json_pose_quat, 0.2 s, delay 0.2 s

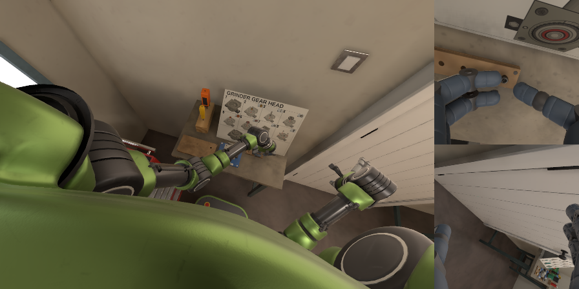R 435 -433 242, 66 -39 -64, 55 -33 77, 126, tips 0 -75 146, 12 74 147, -12 74 147. L 488 -107 25, -1 -1 -100, 19 -98 1, 12, tips 0 15 130, 12 -14 130, -12 -14 130. Base. Head 20 66. Camera 89 19 918, 38 14 -91, 34 -94 0
{"right": {"position": [0.435, -0.433, 0.242], "rotation": [0.368, 0.788, 0.448, 0.208], "gripper": 0.126, "thumb": [0.000, -0.075, 0.146], "index": [0.012, 0.074, 0.147], "middle": [-0.012, 0.074, 0.147]}, "left": {"position": [0.488, -0.107, 0.025], "rotation": [0.006, 0.995, 0.095, -0.005], "gripper": 0.012, "thumb": [0.000, 0.015, 0.130], "index": [0.012, -0.014, 0.130], "middle": [-0.012, -0.014, 0.130]}, "base": [0.000, 0.000, 0.000], "head": [0.350, 1.151]}

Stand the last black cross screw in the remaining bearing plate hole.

{"right": {"position": [0.436, -0.433, 0.242]}, "left": {"position": [0.486, -0.106, 0.021], "rotation": [0.003, 0.996, 0.091, -0.001], "gripper": 0.013, "thumb": [0.000, 0.016, 0.130], "middle": [-0.012, -0.013, 0.130]}}
